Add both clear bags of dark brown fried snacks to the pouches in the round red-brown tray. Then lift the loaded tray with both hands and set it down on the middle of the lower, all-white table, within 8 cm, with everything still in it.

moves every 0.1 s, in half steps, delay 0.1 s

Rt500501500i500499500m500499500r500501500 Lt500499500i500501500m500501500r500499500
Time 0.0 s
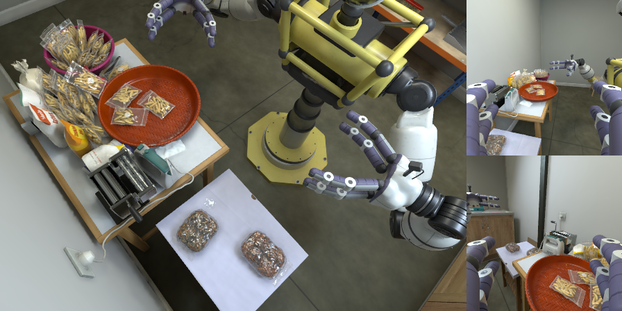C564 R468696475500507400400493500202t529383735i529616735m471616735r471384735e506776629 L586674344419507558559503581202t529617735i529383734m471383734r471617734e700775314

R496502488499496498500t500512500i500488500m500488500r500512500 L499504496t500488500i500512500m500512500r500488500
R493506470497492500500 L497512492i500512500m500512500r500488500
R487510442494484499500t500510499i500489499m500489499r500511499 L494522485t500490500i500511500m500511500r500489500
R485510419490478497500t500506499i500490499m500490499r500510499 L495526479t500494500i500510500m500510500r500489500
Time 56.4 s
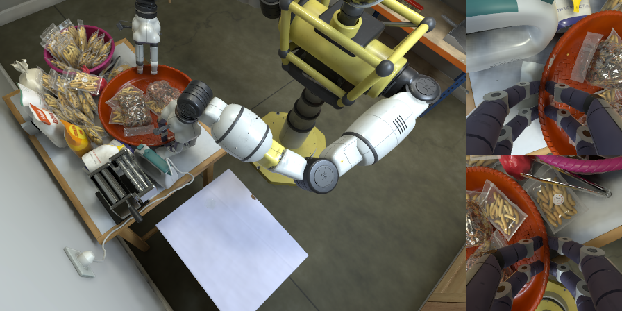C564 R424754482487594469481529594000t529487733i529511734m471509733r471487734e462702620 L460754393469594512447473581000t529512734i529488734m471489734r471512734e588719342

hold
hold
hold
Li500529485m500530484
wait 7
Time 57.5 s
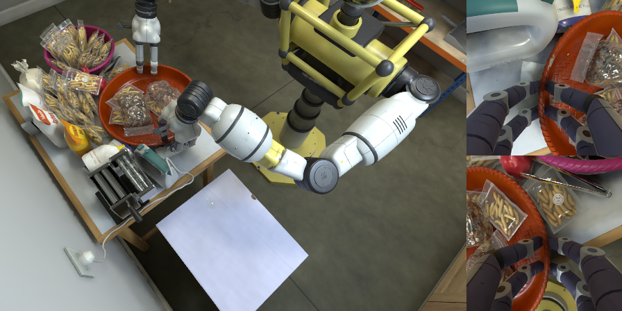C564 R424754482487594469481529594000t529487733i529511734m471509733r471487734e462702620 L460754393469594512448473581000t529512734i529488734m471489734r471512734e588719342

hold
hold
hold
hold
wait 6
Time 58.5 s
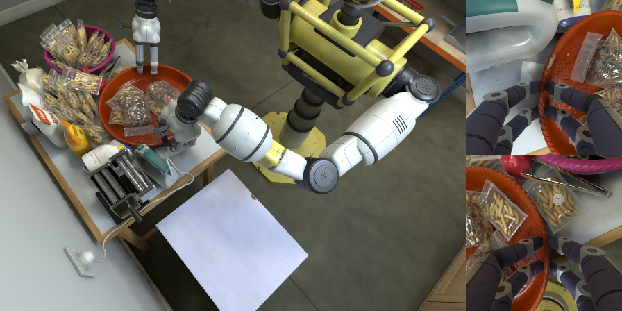C564 R424754482487594469481529594000t529487733i529511734m471509733r471487734e462702620 L460754393469594512448473581000t529512734i529488734m471489734r471512734e588719342

hold
Rt500518492m500471485r500529486
hold
hold
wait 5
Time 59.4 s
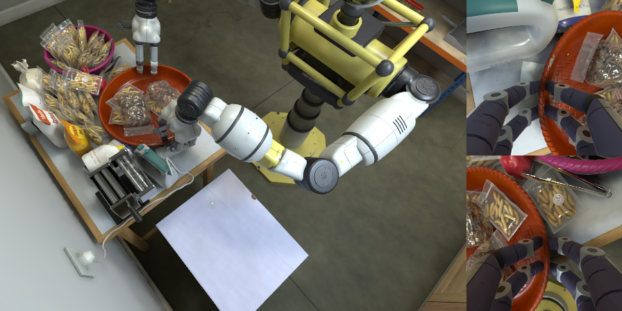C564 R424754482487594469481529594000t529487733i529511734m471509733r471487734e462702620 L460754393469594512448473581000t529512734i529488734m471489734r471512734e588719342

hold
R500496503 L502496496t500480491
R510488503 L510488497
R520478503i500471484 L520478497
R532464506 L534462499
R544454510 L546452506
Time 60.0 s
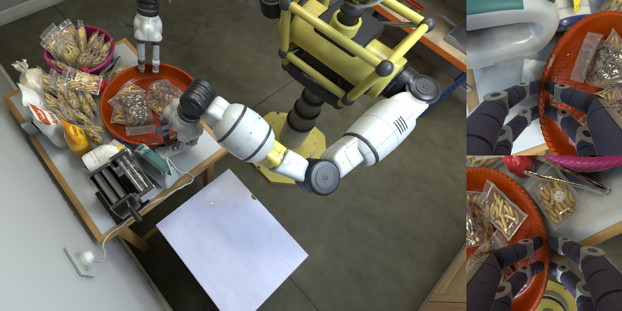C564 R428751483487594469481529594000t529487733i529511733m471509733r471487734e462701621 L464751393469594512447472581000t529512734i529488734m471489734r471512734e590718340

R559442519 L561442515
R572430527 L574432523
R583426528 L584424523e528438460
R592424524 L593420518e543402444
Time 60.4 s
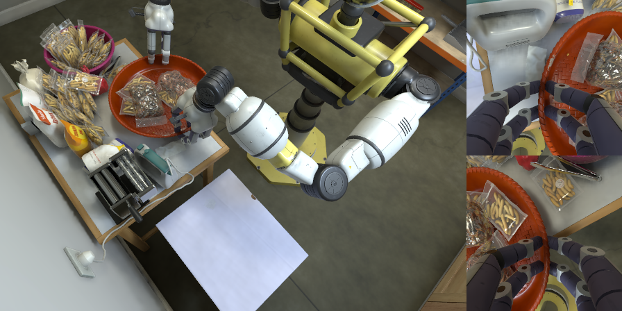C564 R440739487486594468481529594000t529487733i529511733m471510733r471487734e464699624 L476740397468594512448472580000t529512734i529488734m471489734r471511734e593716335

R600424511e478498474 L601420505e548410444
R601430495e455500446 L603426491e560416443
R600440474 L602440470501500494500e569436442
R604448458 L602446452
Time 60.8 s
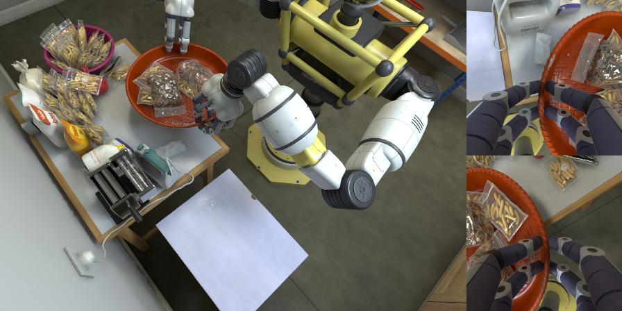C564 R461724487485593468481529594000t529487733i529511733m471510733r471488734e463697622 L497725398467594511448472581000t529512734i529488734m471489734r471511734e604700323

R596460444506502498500 L594456438501500494500
R590468436505504496500 L585464430
R584476428e431480332 L579474422498502494500
R582482422504502499500e441470329 L573480417498502494500
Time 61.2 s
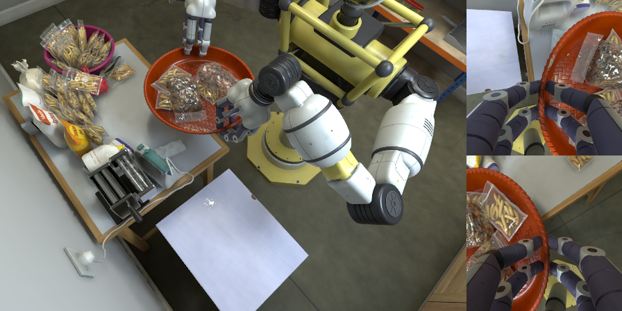C564 R481716475485594468483529594000t529487733i529511733m471510733r471488734e447698596 L516717385467594512449472581000t529512734i529488734m471489734r471511734e621695311

R580486416504504499500 L570484409499502496500
R578490410 L568490403
R574492405502504499500 L564492398498500497500
R575496403502504499500 L564494395496502495500
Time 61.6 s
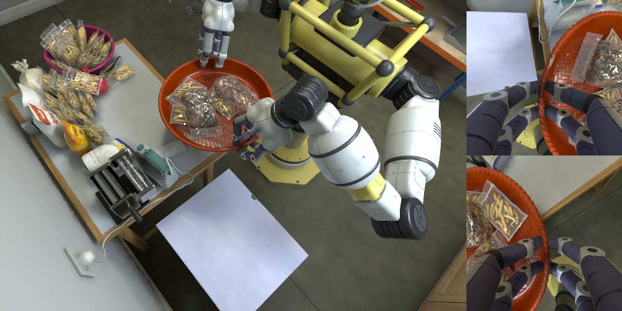C564 R497714457485594470485528595000t529487733i529511733m471510733r471487734e437692561 L530714366468594513451472582000t529512734i529488734m471489734r471511734e638698301

R575498403501504502500e507458341 L563496394498502497500
R575498400501504502500e518456343 L564498391496502498500e610460471
R578496400501504502500e527460351 L564498391e623444474
R575498403498504501500 L563494394496500498500e606468482
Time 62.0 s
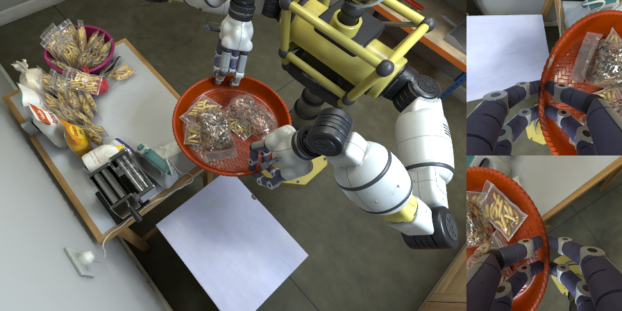C564 R513714436485595471488527596000t529487733i529511733m471509733r471487734e437684526 L544715344470594514454472584000t529511734i529488734m471489734r471512734e659697294

R574502401498504501500e542444385 L561498393497500500500
R570506403498504501500e546434404 L559502394497500500500
R569508402e550412426 L558510393496500498500
R564516398497504502500e553398441 L552516392496500498500
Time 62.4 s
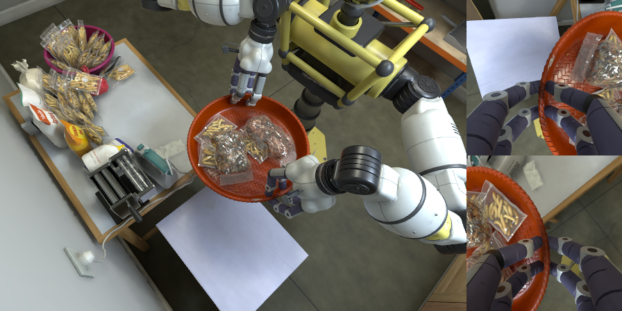C564 R530716412484595473491526596000t529487733i529511734m471509733r471487734e448669496 L557716319470594516456471585000t529512734i529488734m471489734r471511734e683697291

R560524399t500519491i500471485m500473486r500531485e557430428 L549524392494500499500
R555534400496504501500e553480414 L545536392494500499500
R546550401 L534550395496500498500i499529486r499469484
R537564406498504501500 L527564398496500498500
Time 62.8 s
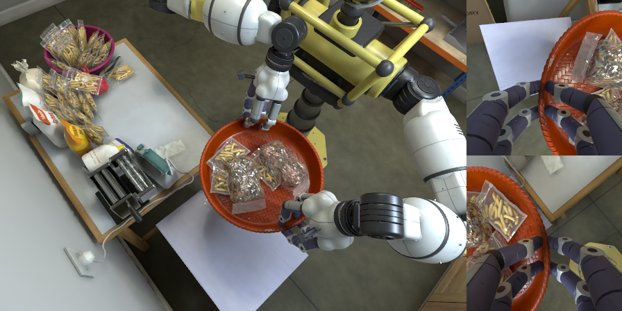C564 R541724390483595473494527596000t529487733i529511734m471510733r471488734e459662479 L566724296470594518459471586000t529511734i529488734m471489734r471512734e694702290

R523576416 L514574411i499529486r499469484
R507592425497502502500 L501588420493498498500
R494600438 L487598432i499528485m499531483r499469484
R482608449 L478606444493498500500
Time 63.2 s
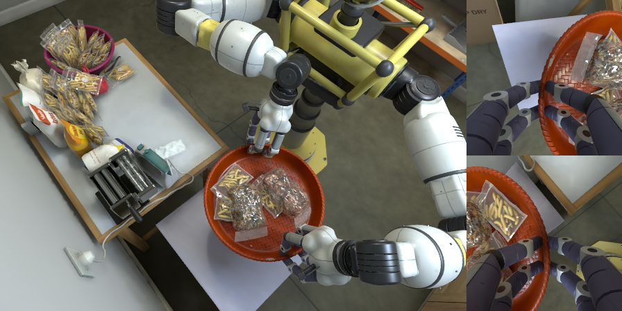C564 R544740375483595473496526596000t529487733i529511734m471509733r471487734e464669468 L567740281471594518460471587000t529511734i529488734m471489734r471511734e697707291

R474608457 L474606455
R472610461 L472604459
R472610461e497554490 L471606457e495522504
R473608463 L472606459e482530503
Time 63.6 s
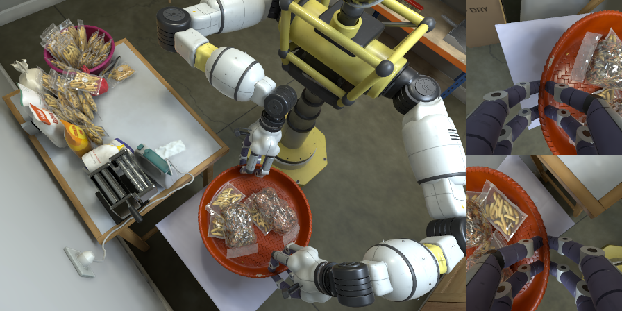C564 R538766364483595473496527596000t529487733i529511734m471510733r471487734e463686464 L561767269471594518460471587000t529511734i529488734m471489734r471512734e693717291

R476598468 L477594465
R482584479 L482582476
R490566490 L489562486
R496546498 L495540494
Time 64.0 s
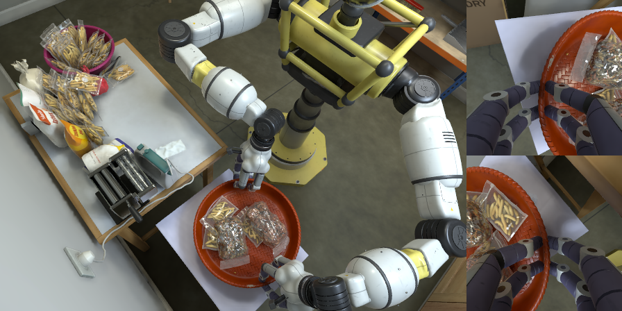C564 R534784358484595472496527596000t529487733i529511734m471510733r471488734e463695463 L558784264471594518460471587000t529511734i529488734m471489733r471512734e690724292

R498534501 L499530498
R500526503 L500524500
R501518504 L498514501
L497504500
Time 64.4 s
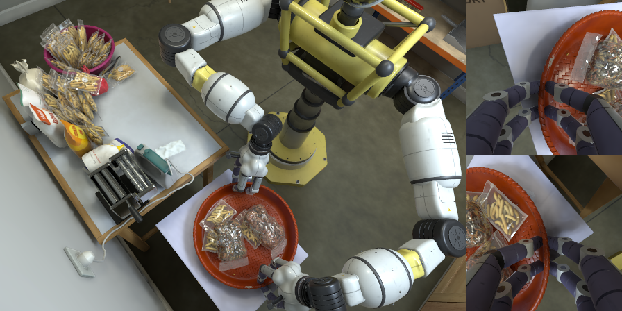C564 R534791358483594471495528596000t529487733i529511734m471510733r471487734e463700463 L557791264471594517460472587000t529511734i529488734m471489733r471512734e690727293

hold
L500496500
hold
hold
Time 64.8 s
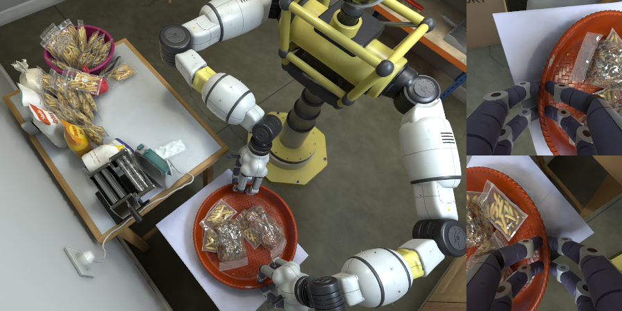C564 R534791358483594471495528596000t529487733i529511734m471510733r471487734e463701463 L557792264471594516460472587000t529511734i529488734m471489733r471512734e691727293

hold
hold
hold
hold
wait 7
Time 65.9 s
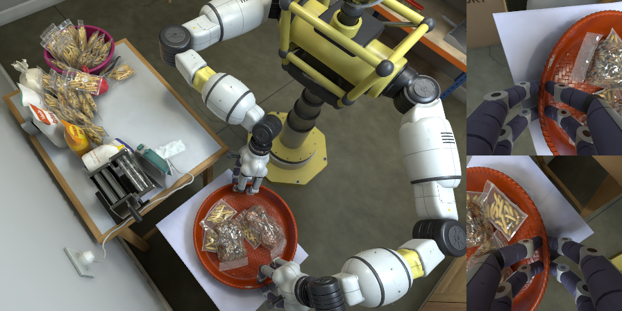C564 R534791358483594471495528596000t529487733i529511734m471510733r471487734e463701463 L557792264471594517460472587000t529511734i529488734m471489733r471512734e691727293

Lt501481492i499529486m499531484r499469484
hold
hold
Li499529485m499531484r499469484
R500500503
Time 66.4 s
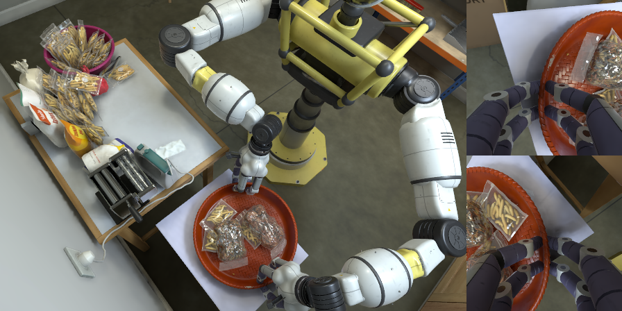C564 R534791358483594471495529596000t529487733i529511734m471510733r471487734e463701463 L557792264471594516460472587000t530512734i529488734m471489734r471512734e691727293

R500502503 L500500500
R500504503t500510496i500485493m500485493r500516493 Lt500490496i499515493m499516493r499484493
R500502503t500500501i500499500m500499500r500501500 Lt500500501i500500501m500501500r500499500
Rt500498500i500502500m500502500r500498500 Lt500502500i500498500m500498500r500502500
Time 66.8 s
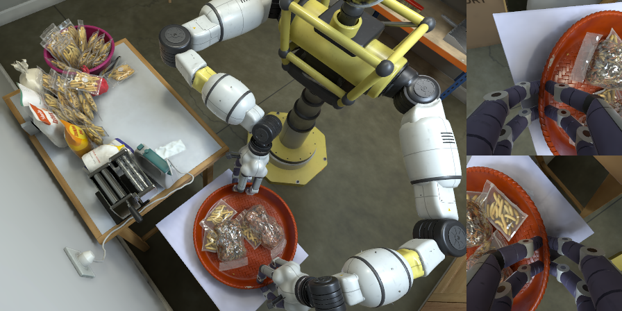C564 R534792358483594471495528596000t529487733i529511734m471510733r471487734e463701463 L557792264470594516460472587000t530512734i529488735m471489734r471512734e691727293

Rt500496500i500504500m500504500r500496500 Lt500504500i500496500m500496500r500504500
Rt500490499i500512499m500513500r500490499 L498502501t500510499i500489499m500489500r500510500
Rt500481499i500523499m500522500r500479499 Lt500518499i500480499m500482500r500519500
Rt500484500i500518500m500518501r500483500 Li500486500r500515500
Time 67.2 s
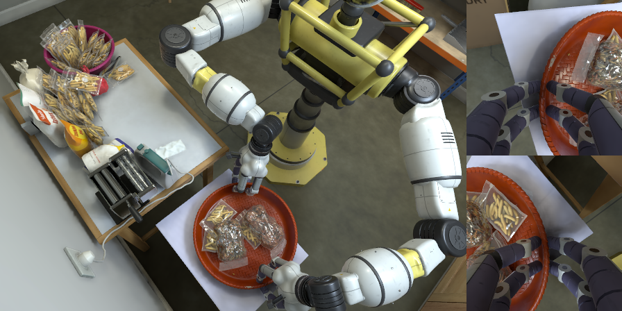C564 R534792358482594472495528596011t529481734i529517734m471515733r471482734e463701462 L557792263471594515459473587010t529518734i529482735m471484734r471517734e691727293

Rt500492501i500510501m500511501r500490501 Lt500507500i500493500r500508500
Rr500498501 L498498501t500500501m500497501r500501500
hold
hold
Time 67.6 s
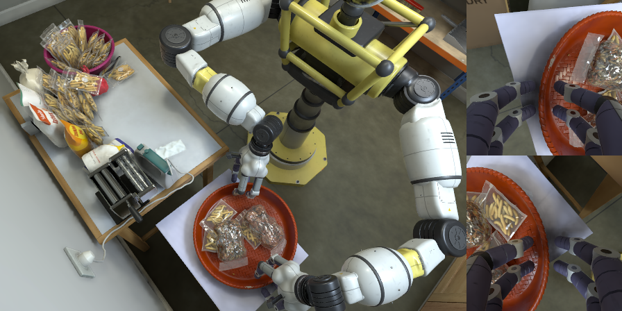C564 R534792358482594472495527596043t529466734i529534735m471533734r471466735e463701462 L557792263471594515459474587037t529531735i529469735m471469735r471531734e691727293

hold
R500492503 L502492499
R502478509 L505478494
R505456516 L511456487
R508436524 L517436483
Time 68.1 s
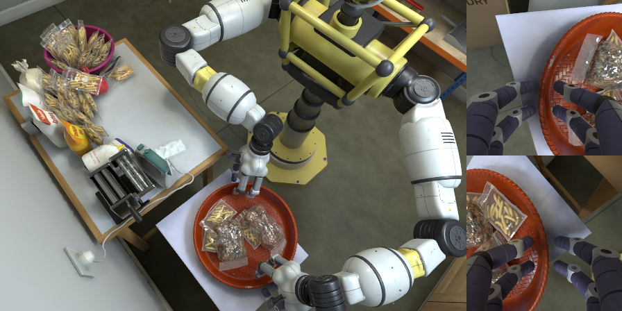C564 R534789359482594472495528596043t529466734i529534735m471533734r471466735e463698463 L558789263471594515459474587037t529531735i529469735m471469735r471531734e691725293

R510418527t500488500i500512500m500513500r500488500e494446512 L522418479t500512500i500488500m500488500r500512500
R513404531t500486500i500514500m500515500r500486500 L527404480t500517500i500483500m500483500r500517500
R513410528 L525410484
R510432520r500495500 L519434489
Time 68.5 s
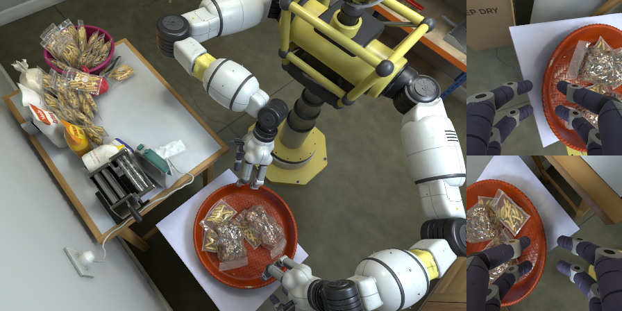C564 R537771365482594471495529596066t529454735i529545735m471545734r471455735e461687466 L563771258470594515459473587063t529545735i529456735m471457735r471544734e694718291

R508460511 L510462493
L504484499
L500496500
R499500498
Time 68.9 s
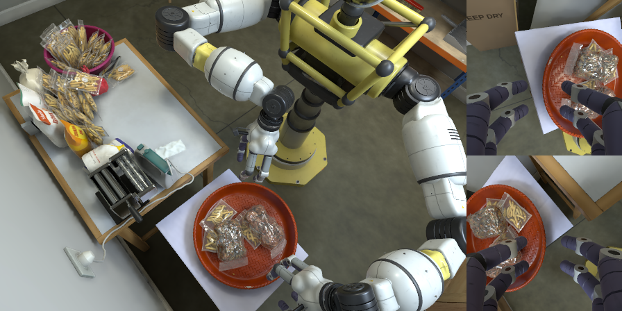C564 R538764368482594472495528596071t529452735i529548735m471548734r471452735e462684466 L565763257470594515459473587070t529548735i529452735m471452735r471548734e694716291

hold
hold
hold
hold
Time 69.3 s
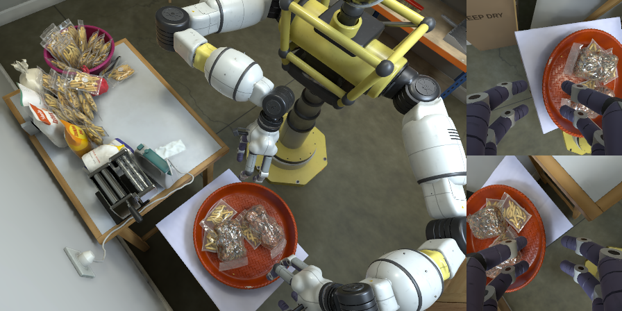C564 R538764368482594472495527596071t529452735i529548735m471548734r471452735e462684466 L565764257471594515459473587070t529548735i529452735m471452735r471548734e693716291

hold
hold
hold
hold
